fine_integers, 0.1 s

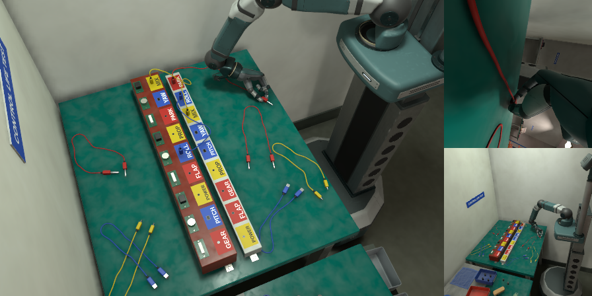R 336 -166 14, -16 79 -59, -98 -20 0, 2, tips 15 35 124, 16 60 125, 6 44 70. Base. Camera 879 729 1226, -21 -51 -83, -92 38 0
33580,-16561,1351,-18457,15073,9393,162,1547,3500,12394,1619,5953,12547,633,4371,7022,0,0,0

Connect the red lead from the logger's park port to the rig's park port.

33583,-16564,2142,-18464,15071,9394,0,1615,4444,12115,1747,4937,12237,630,4359,6889,-4,0,-1
